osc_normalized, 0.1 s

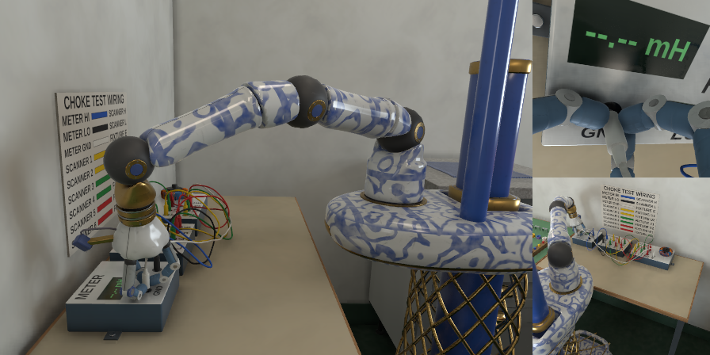R 597 282 859, -1 -27 -96, -25 -93 26, 5, tips 0 -18 129, 6 3 131, -6 5 130. Base. Camera 418 959 1210, -4 -98 -21, -100 4 3

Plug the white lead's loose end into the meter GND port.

[0.000, 0.000, 0.000, 0.000, 0.000, 0.000, 1.00, 0.000, 0.000, 0.000, 0.000, 0.000, 0.000, 0.000, 0.000, 0.000, 0.000, 0.000, 0.000]
